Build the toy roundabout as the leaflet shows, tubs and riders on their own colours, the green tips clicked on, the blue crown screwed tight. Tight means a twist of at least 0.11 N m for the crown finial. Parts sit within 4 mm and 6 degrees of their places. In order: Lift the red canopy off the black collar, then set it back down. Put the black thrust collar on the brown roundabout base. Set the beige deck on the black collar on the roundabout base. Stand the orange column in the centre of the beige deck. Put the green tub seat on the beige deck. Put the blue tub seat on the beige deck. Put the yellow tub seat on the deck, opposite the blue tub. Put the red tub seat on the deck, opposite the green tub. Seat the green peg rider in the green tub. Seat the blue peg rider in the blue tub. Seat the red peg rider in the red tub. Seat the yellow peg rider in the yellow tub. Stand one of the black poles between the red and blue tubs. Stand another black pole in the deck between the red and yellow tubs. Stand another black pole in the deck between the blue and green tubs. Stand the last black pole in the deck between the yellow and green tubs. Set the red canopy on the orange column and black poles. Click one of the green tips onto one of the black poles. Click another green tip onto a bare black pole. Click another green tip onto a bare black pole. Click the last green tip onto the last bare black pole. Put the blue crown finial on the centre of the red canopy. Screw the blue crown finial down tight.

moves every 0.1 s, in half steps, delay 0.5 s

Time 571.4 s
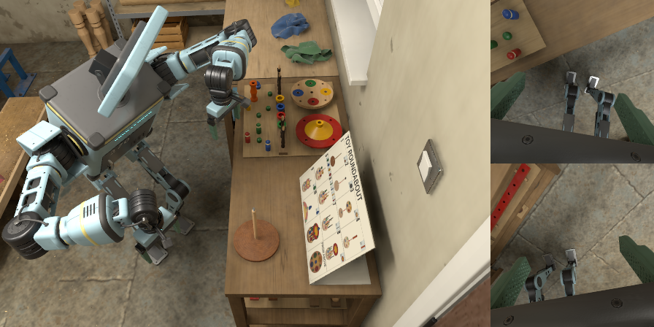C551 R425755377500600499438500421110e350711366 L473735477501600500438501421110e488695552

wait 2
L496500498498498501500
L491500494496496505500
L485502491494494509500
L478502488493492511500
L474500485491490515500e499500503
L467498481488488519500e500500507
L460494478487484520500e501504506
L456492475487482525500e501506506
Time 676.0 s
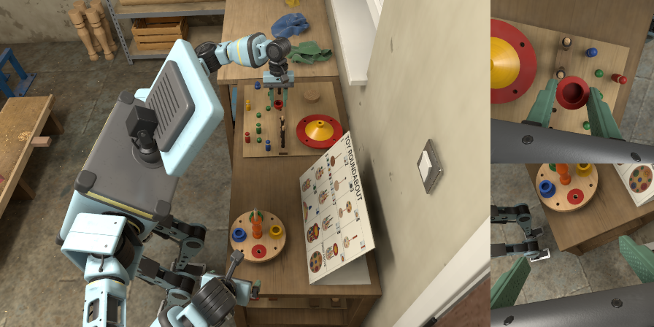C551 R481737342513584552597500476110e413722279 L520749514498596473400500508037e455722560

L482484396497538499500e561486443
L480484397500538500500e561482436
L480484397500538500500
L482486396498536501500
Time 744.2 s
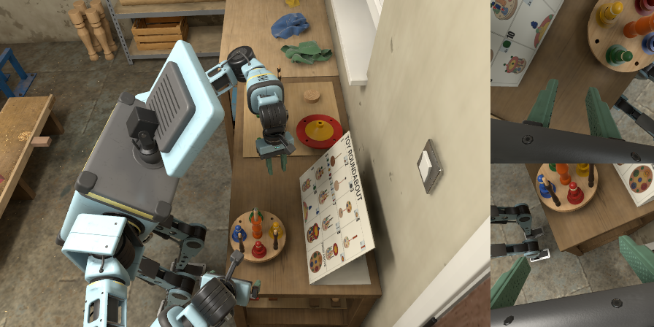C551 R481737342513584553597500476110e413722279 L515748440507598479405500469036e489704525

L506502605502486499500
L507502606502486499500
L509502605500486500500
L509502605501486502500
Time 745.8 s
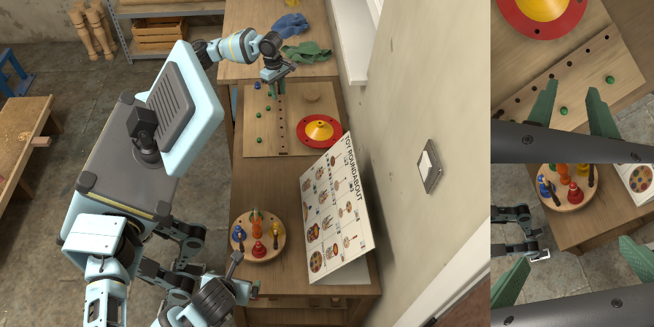C551 R481737342513584553597500476110e413722278 L523750534514598484426500433036e445722565

L509518598500492500500
L508526580
L506532551502498499500
L504528526
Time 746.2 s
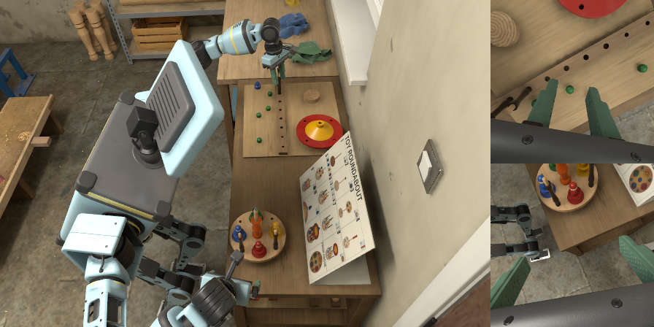C551 R481737342513584553597500476110e413722279 L524751555515598486432500427036e443722565

L502514511
hold
hold
hold
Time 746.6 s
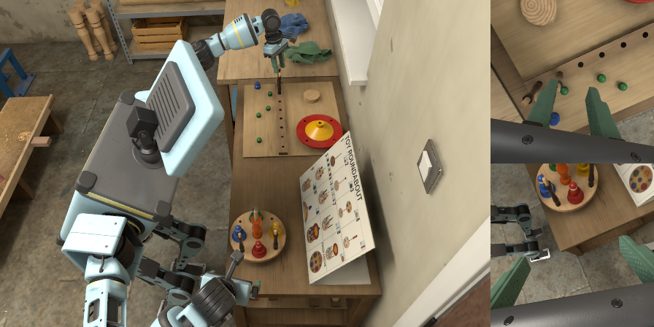C551 R481737342513584553597500476110e413722279 L526755579516598486438499422036e446722564

hold
hold
hold
hold
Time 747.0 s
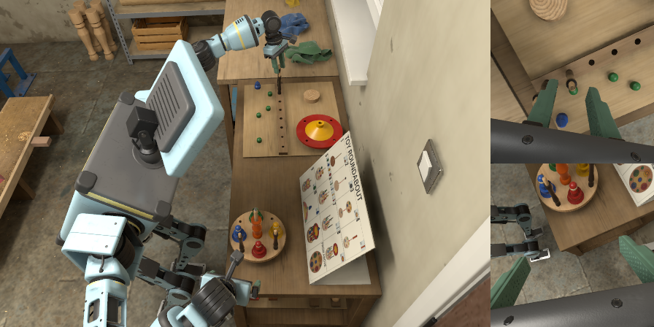C551 R481737342513584553597500476110e413722279 L527759583516598487438500421036e447723564

L500516500
L500534500
L500544500
L500546500
L500536500
L500524500
L500512500
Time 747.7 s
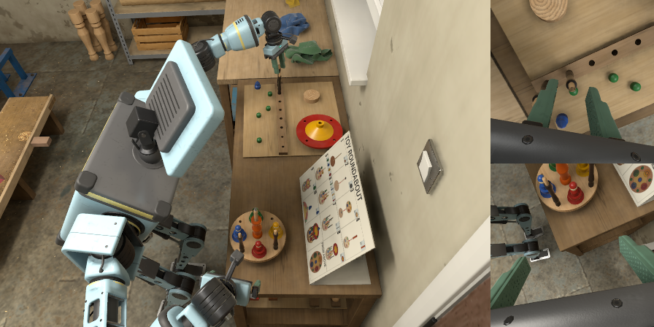C551 R481737342513584553597500476110e413722279 L527760583516598487438500421036e446723564

hold
hold
L500500500500498500464
hold
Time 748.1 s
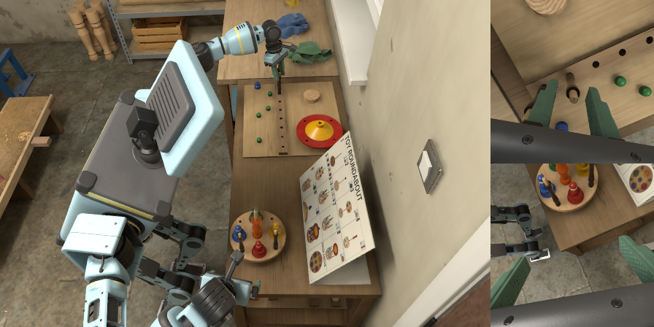C551 R481737342513584553597500476110e413722279 L527769583516598487438500421036e445725565

L500500500500500500500
hold
hold
hold
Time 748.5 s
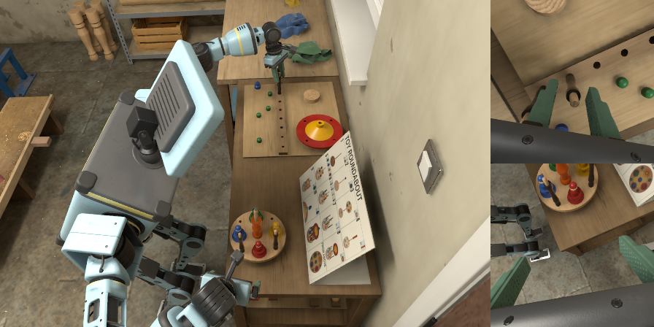C551 R481737342513584553597500476110e413722279 L527771583516598487438500421036e445725565

L500480500
L498460497
L494454475500502500500
L487458449
L478466424500506500500
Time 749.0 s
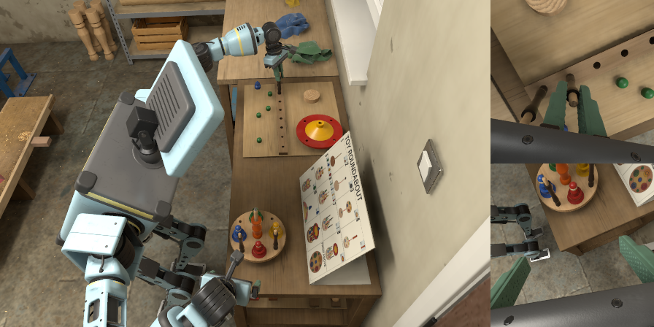C551 R481737342513584553597500476110e413722279 L527771583516598487439500421015e445725565

L474476405500510500500
L473486397498514501500
L474492394498516501500
L472494395498516501500
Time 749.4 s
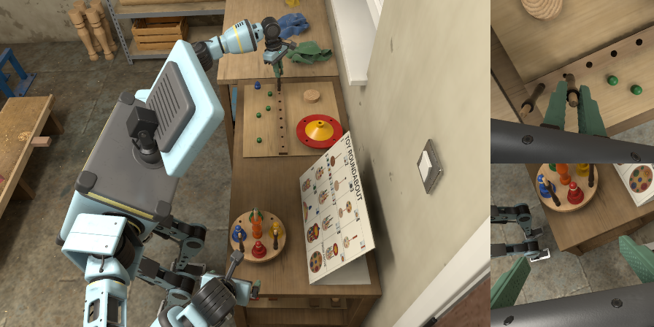C551 R481737342513584553597500476110e413722279 L526763579517598487438500422015e444724565

L472496395498516501500
L473496392498516501500
L474496394498516501500
L474496394498516501500
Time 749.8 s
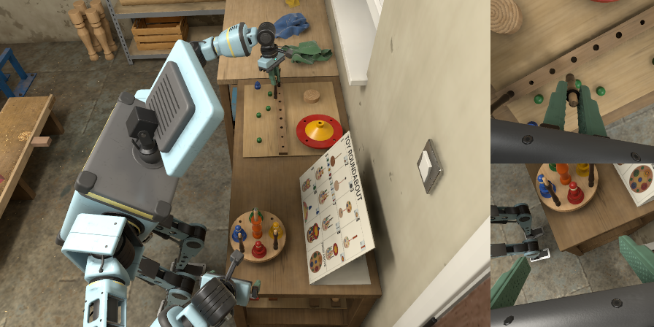C551 R481737342513584553597500476110e413722279 L520758558516598486432501427015e437724567

L474498394498516501500
L472498395498516501500
L472496395498516501500
L472496395498514501500
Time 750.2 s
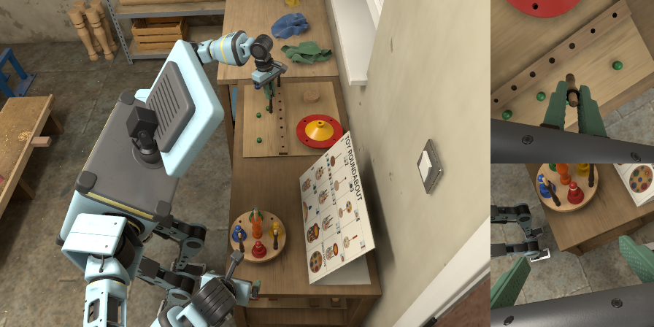C551 R481737342513584552597500476110e413722279 L515757538515598485425501434015e435724567

L474496394498514501500
L475496395500516500500
L473496397500516500500
L473494397498516501500
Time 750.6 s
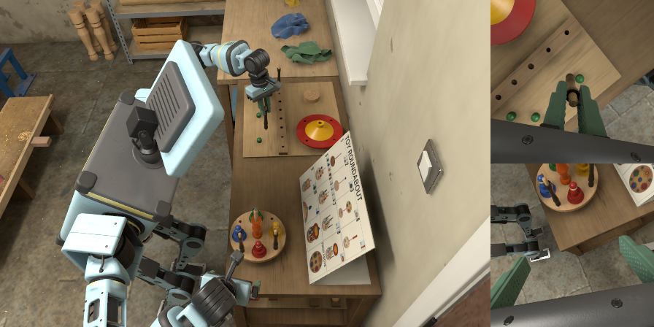C551 R481737342513584552597500476110e413722279 L509756515512598483417501444015e440724566

L473496397498516501500
Re502500499 L473496397500516500500e569446448
L473494397500516500500e568438439
L474494394500514500500e574460430
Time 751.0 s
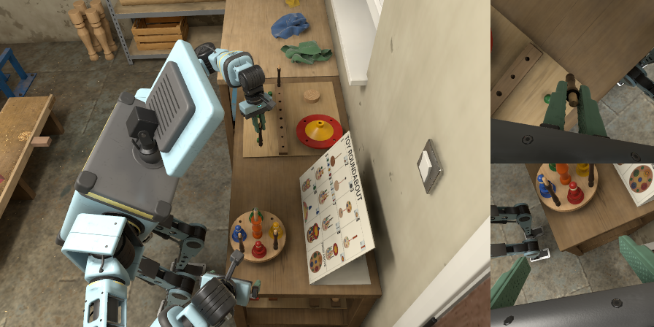C551 R481737342513584552597500476110e413722279 L502755488510598482411501455015e453723561

L474498394498516501500e574474418
L476494397498516501500
L474496398498514501500
L473498397497514499500
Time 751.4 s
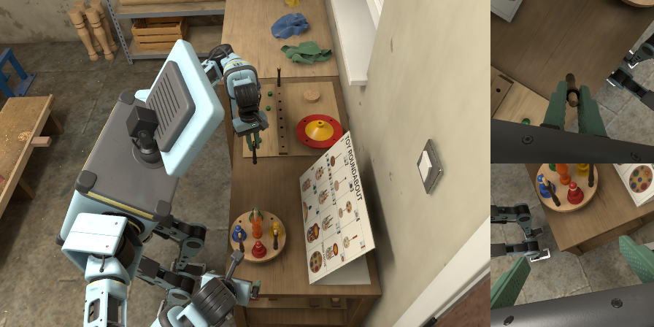C551 R481736342513584552597500476110e414722279 L496754466508598481406501466015e470719551

L473502397499514498500
L475510400500512500500e538484394
L478518408498508501500
L484524437
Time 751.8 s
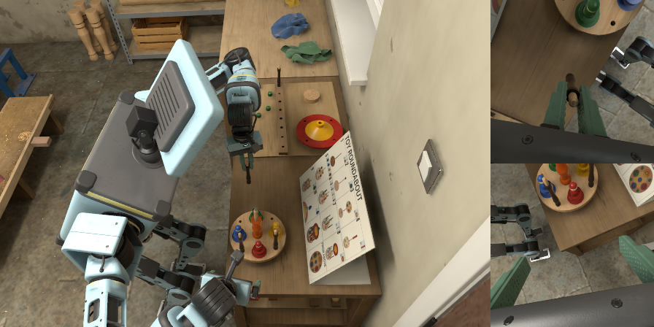C551 R481737342513584552597500476110e414722279 L489753442504598480403500477015e486711533

L491528463499502498500
L496520486
hold
hold
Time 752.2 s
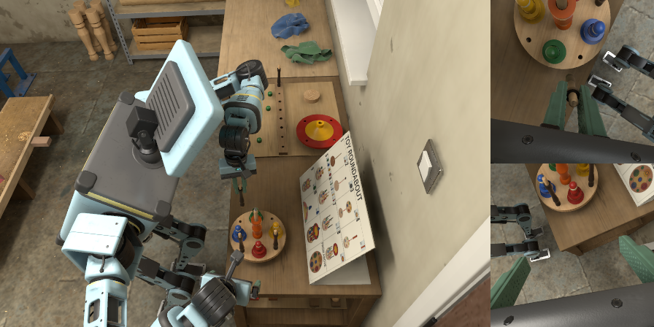C551 R481737342513584552597500476110e414723279 L483755420503598480401500486015e497708509

hold
L502508499
L502518496
L501518497
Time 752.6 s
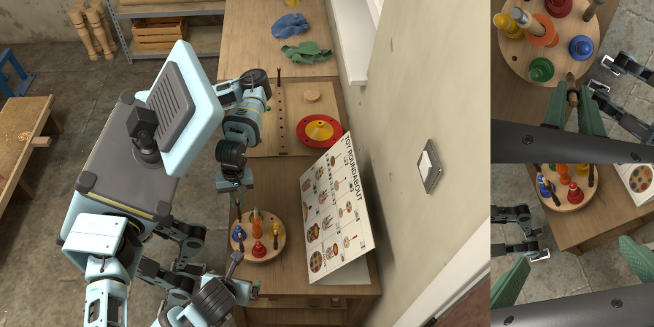C551 R481737342513584552597500476110e414723279 L481759412503598479401500488015e499710499

L500516500
L500516500
L500518500
L500512500
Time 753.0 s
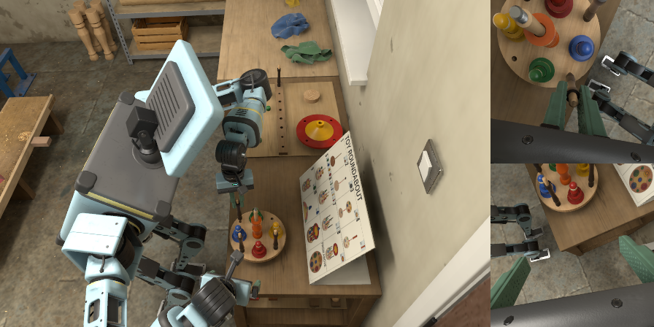C551 R481737342513584553597500476110e414723279 L481761412503598479401500488015e500710499

L500506500
hold
hold
hold
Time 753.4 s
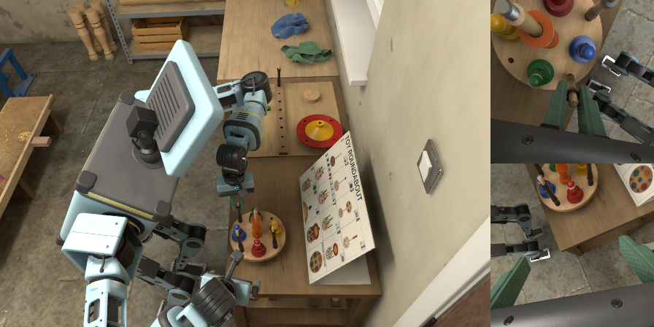C551 R481737342513584552597500476110e414723279 L481764412503598479401500488015e500712498

hold
L502502499
hold
hold
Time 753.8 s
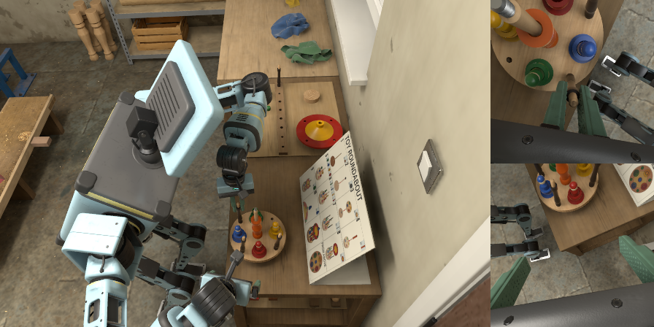C551 R481737342513584553597500476110e414723279 L481765412503598479401500488015e500713498

hold
L500502500500500500522
hold
hold
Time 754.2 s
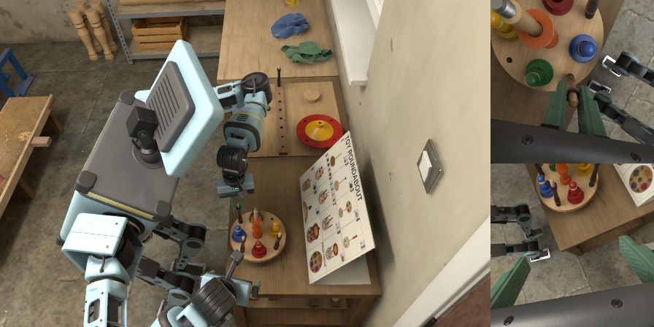C551 R481737342513584552597500476110e414723279 L481765412503598479401500488015e500713498

hold
L500488500
L500470500
L500456500
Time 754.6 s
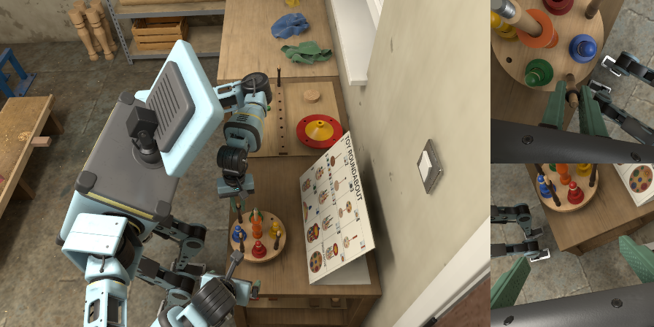C551 R481737342513584553597500476110e414723279 L482766412503598480401500488024e500713498

L500450500e494468501
L504450514e491470515
L510456539500498500500e486478542
L515466566500492500500
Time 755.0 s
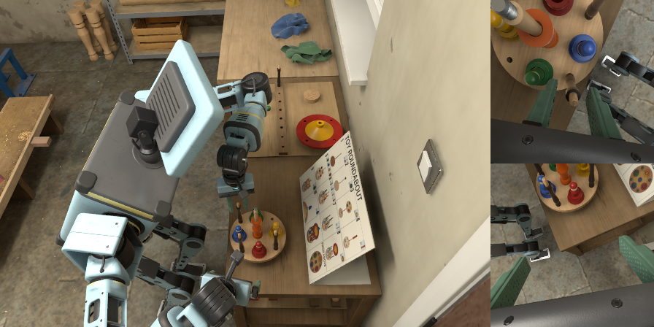C551 R481737342513584553597500476110e414723279 L482764412503598479401500488037e500713498

L520478589500486500500
L524488603500480500500
L525496605500476500500
L525500605502472499500e447514599
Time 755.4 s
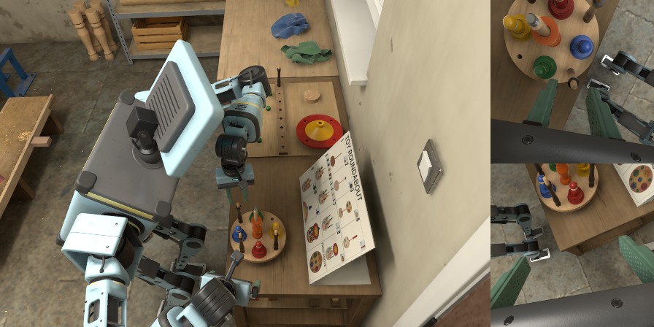C551 R481737342513584553597500476110e414723279 L482753414503598479401500487037e499707500

L525502605503472501500e439512595
L525502605501472502500e431516590
L525502605500470500500
L526502606502470499500
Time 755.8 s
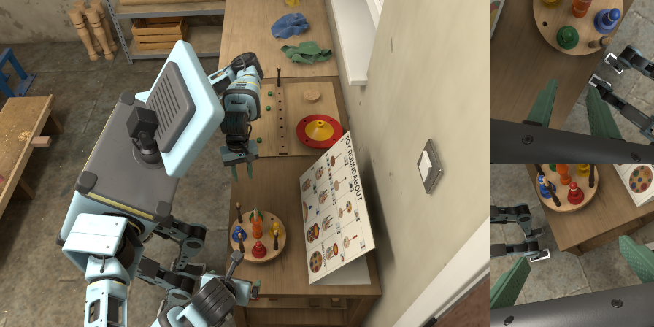C551 R481737342513584553597500476110e414723279 L487749434506598479403500475037e493707519

L526502606503472501500
L525502605501472502500
L525502605500472500500
L525502605502472499500
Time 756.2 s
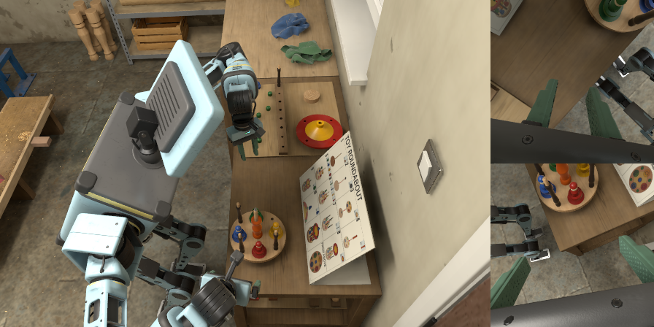C551 R481737342513584553597500476110e414723279 L493749457510598481411500455037e479711541

L525502605502472499500
L525502605500470500500
L526502606500470500500
L526502606503472501500
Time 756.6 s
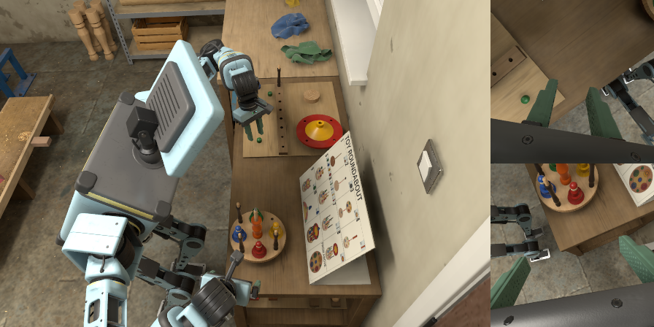C551 R481737342513584553597500476110e414723279 L499749481513598483423500436037e462717556

L525502605503472501500
L525502605500470500500
L526502606502470499500
L526502606502472499500
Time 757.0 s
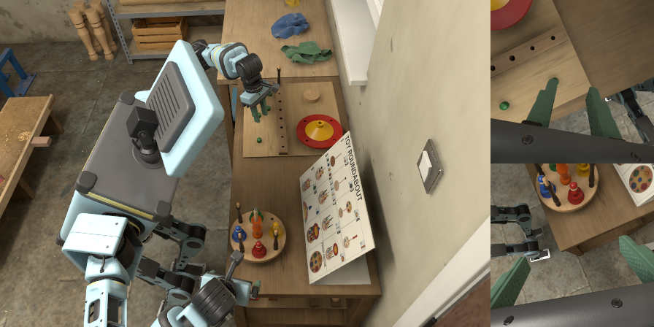C551 R481737342513584553597500476110e414723279 L504750502516598486437500423037e446721564

L525502605500472500500
L525502605502470499500
L526500606502472499500
L528500605502472499500
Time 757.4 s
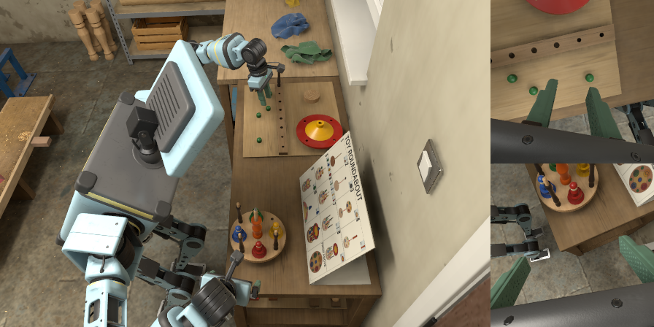C551 R481737342513584553597500476110e414723279 L511750528519598491458499409037e437723567

L528502605502470499500
L528504605502472499500
L527506603502474499500
L526512602500476500500
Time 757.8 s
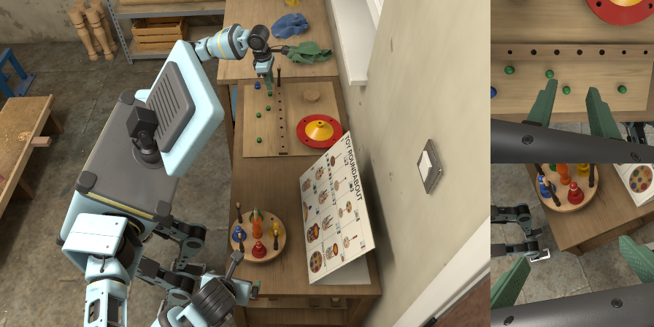C551 R481737342513584553597500476110e414723279 L516751552520598495479500402037e433724568

L525520597500482500500
L523528578502488499500
L516532549
L510526524
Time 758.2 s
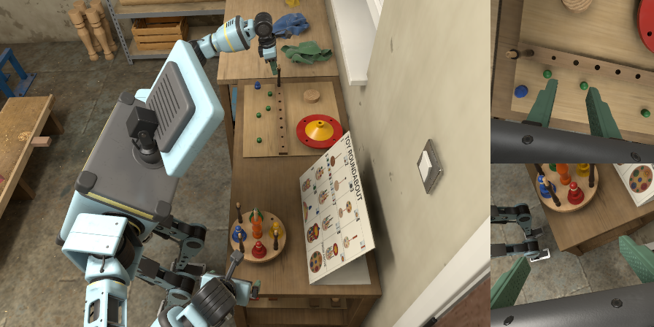C551 R481737342513584553597500476110e414723279 L522751575521598499500499400037e437723567

L505512508
Le494492501
L502500499
Le494490501
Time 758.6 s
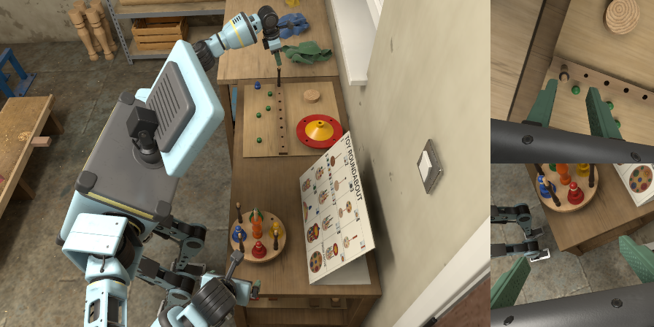C551 R481737342513584552597500476110e414723279 L526757594520598501512499401037e446723564

Le494490501
Le494490501
Le494490501
L502498499
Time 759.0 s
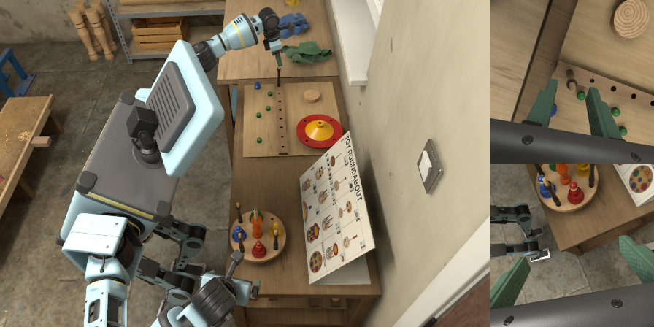C551 R481737342513584553597500476110e414723279 L527759596520598502512500401037e447724564

Le496490500
Le494490501
Le494490501
Le494490501
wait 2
L499516498
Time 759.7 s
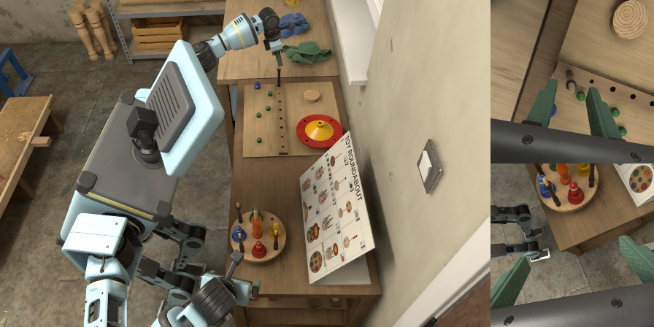C551 R481737342513584553597500476110e414723279 L527759596521598502512500401037e447724564

L497534499
L498544501
L500546500
L500536500
L500524500
L500512500
hold
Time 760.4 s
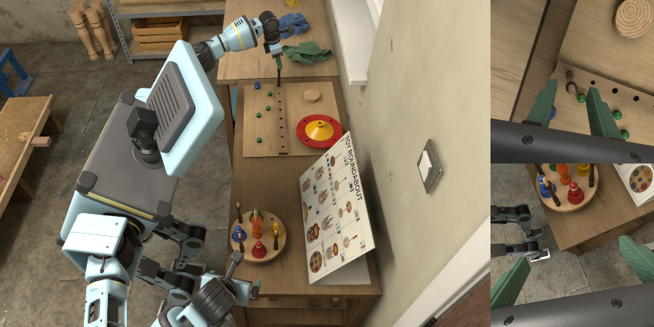C551 R481737342513584553597500476110e414723279 L527764596521598502512500401037e446724564

hold
L500500500500500500464
hold
hold
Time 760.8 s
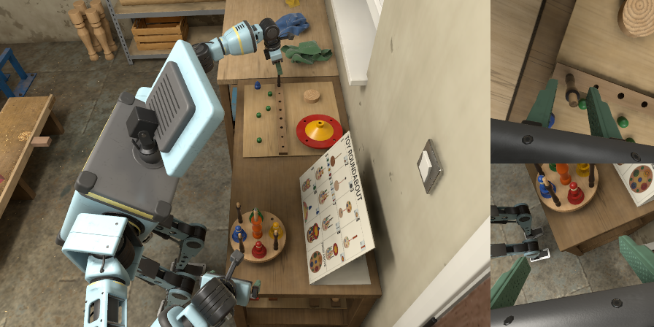C551 R481737342513584553597500476110e414723279 L527771596521598502512500401037e445726565

hold
hold
hold
hold
hold
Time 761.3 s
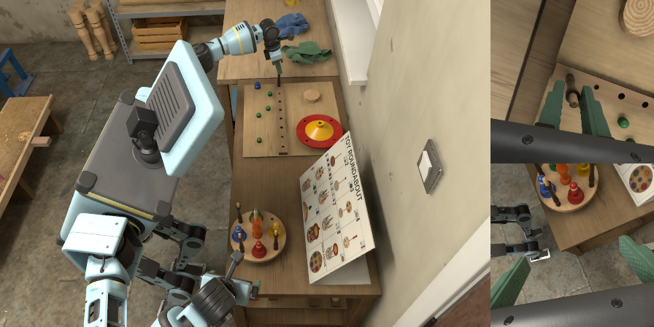C551 R481737342513584553597500476110e414723279 L527771596521598502512500401015e445726565

L500480500
L500462496
L497456476
L496458453500504500500
L494466426500510500500
L491476407500518500500
L489486396500524500500
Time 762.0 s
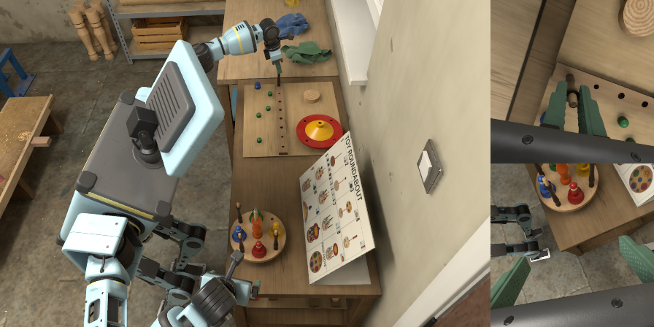C551 R481737342513584552597500476110e414723279 L527769596521598502512500401015e445725565

L492490392498526501500
L492494392498528501500
L492496392498530501500
L490498393498530501500
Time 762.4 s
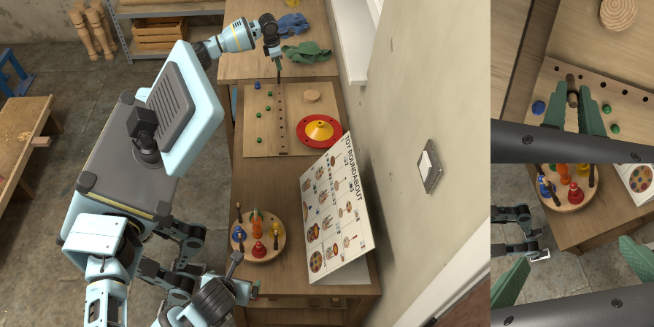C551 R481737342513584552597500476110e414723279 L527761589521598502510500400015e442724566

L490498393498530501500
L490496393498530501500
L492496392498530501500
L493498394498528501500
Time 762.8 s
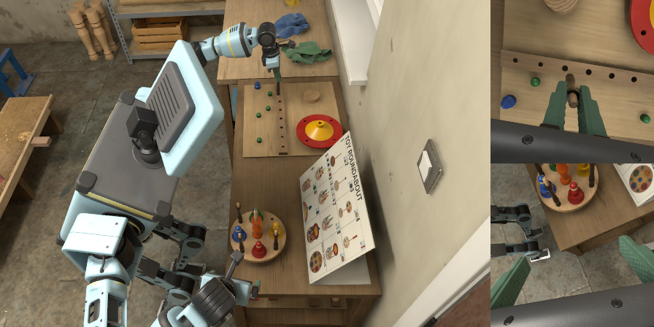C551 R481737342513584552597500476110e414723279 L524758563521598498489501401015e437724567

Re502500499 L491498395498528501500e538496488
L491496395498530501500e544496487
L491496395500530500500e550498483
L489496396500528500500e556500477
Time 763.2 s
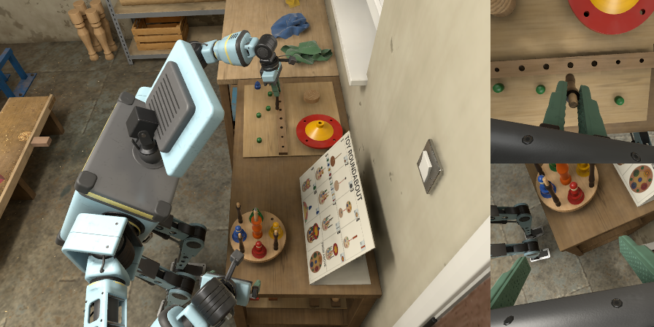C551 R481737342513584552597500476110e414723279 L522757540520598494467501405015e439724566

L491494395498528501500e560496472
L491496395498530501500e563496468
Re497494499 L491496395500530500500e567494460
L489496396500528500500
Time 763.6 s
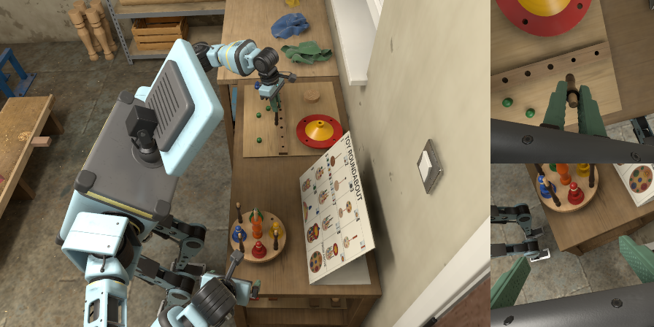C551 R481736342513584553597500476110e414723279 L520756516518598489447500415015e448724564

L489496396497528499500
L491498395498528501500
L491496395500528500500
L491494395500528500500e564492432
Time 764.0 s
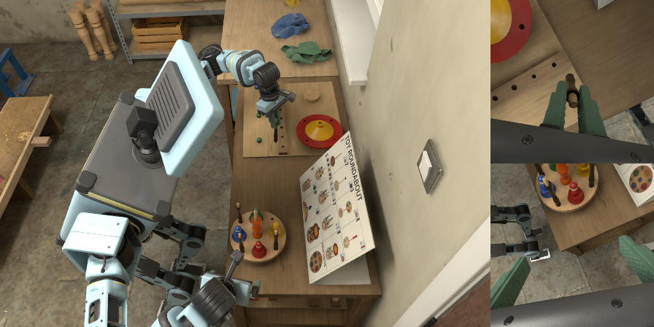C551 R481737342513584552597500476110e414724279 L517755493515598485430500429015e461723557

L491494395497530499500e557488429
L491496395497530499500
L489498396500528500500
L490500398500526500500
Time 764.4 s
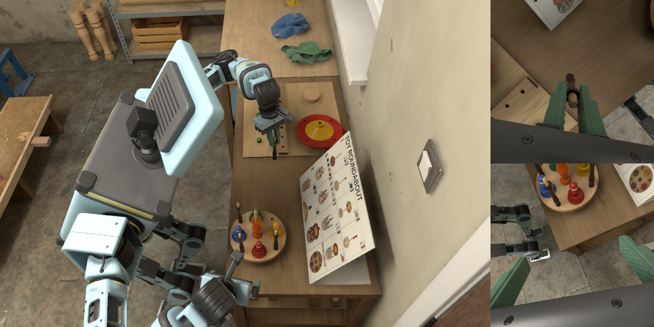C551 R481737342513584552597500476110e414723279 L515754469511598483416500446015e476723546

L492502397499526498500
L491510399499520498500e531496414
L492518411498514501500e524500421
L494526438498508501500e514508444
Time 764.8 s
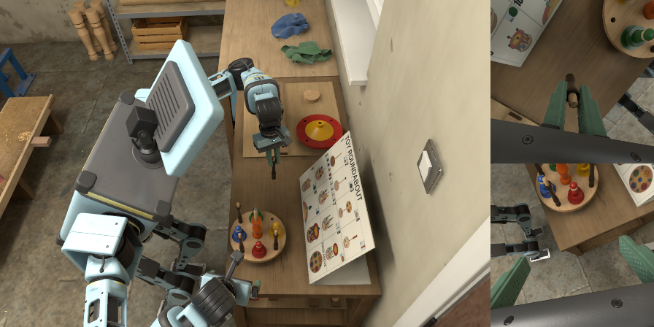C551 R481737342513584552597500476110e414723279 L513753449507598480407500463015e490721529

L497530464
L500518486499500498500
L501508497
hold
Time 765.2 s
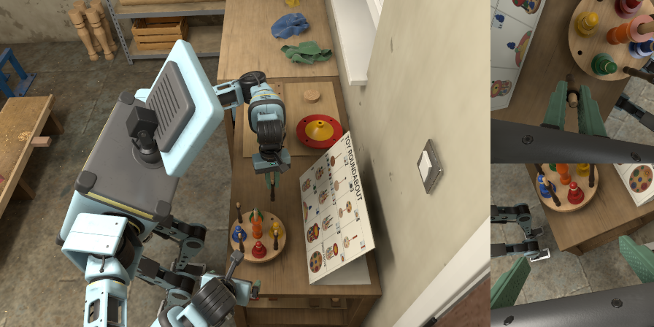C551 R481737342513584552597500476110e414723279 L510754423503598480401500484015e499720509

hold
hold
hold
hold
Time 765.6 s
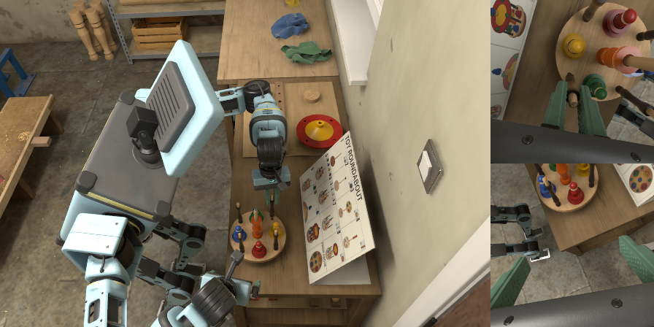C551 R481737342513584552597500476110e414723279 L509760413502598479401500488015e501722500

L498502501
hold
L500500500
hold
L500500500
L502506499
L502514499
L500516500501500497500
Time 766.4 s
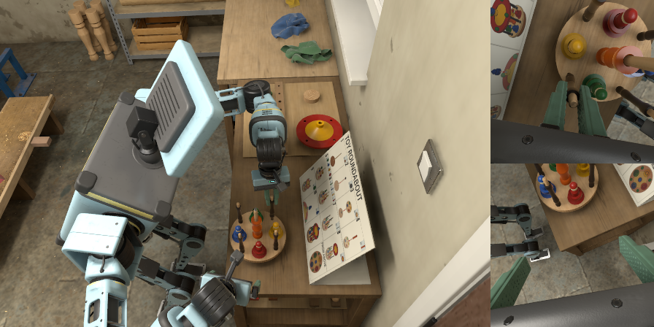C551 R481737342513584553597500476110e414723279 L509760414503598479401500488015e501723501

L500514500
L500514500500500500500
L500516500
L500512500
hold
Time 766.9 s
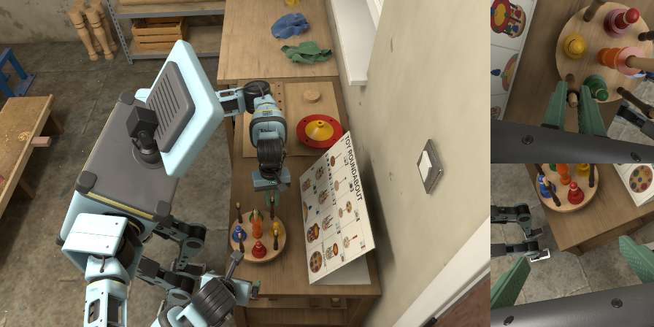C551 R481737342513584553597500476110e414723279 L509761413503598479401500488015e501723500

L500500500
hold
hold
L500500500500500500521
